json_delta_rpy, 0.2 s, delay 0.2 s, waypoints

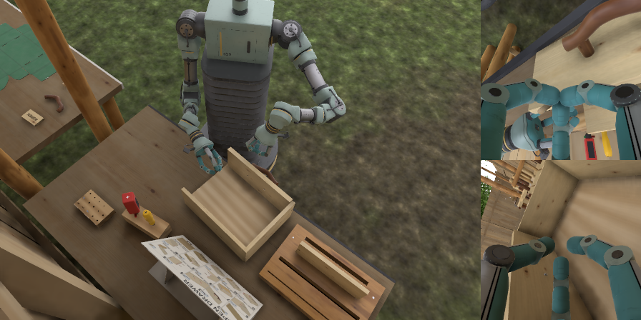R 577 -23 890, 76 61 -23, -17 -14 -97, 16, tips 0 -16 147, 14 8 147, -13 8 147. L 494 131 935, 16 -36 -92, 66 73 -18, 1, tips 0 7 132, 8 -5 133, -8 -4 133. Base. Camera 1274 146 2141, -52 -5 -86, -13 99 2

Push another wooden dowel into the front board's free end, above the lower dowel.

{"right": {"position": {"x": -0.5, "y": -0.4, "z": 0.8}, "rotation": {"roll": 0.0, "pitch": -0.5, "yaw": 0.0}, "index": {"index_x": -0.1, "index_y": 0.1, "index_z": 0.5}, "middle": {"middle_x": -0.4, "middle_y": 0.0, "middle_z": 0.6}}, "left": {"position": {"x": 90.8, "y": -79.1, "z": -10.0}, "rotation": {"roll": 17.6, "pitch": 0.2, "yaw": -6.0}, "grip": 0.00, "thumb": {"thumb_x": 0.0, "thumb_y": -1.7, "thumb_z": -1.1}, "index": {"index_x": -4.9, "index_y": 2.3, "index_z": -3.3}, "middle": {"middle_x": 5.8, "middle_y": 1.3, "middle_z": -3.3}}, "base": {"forward": 0.0, "left": -0.1, "turn_left": 0.0}}
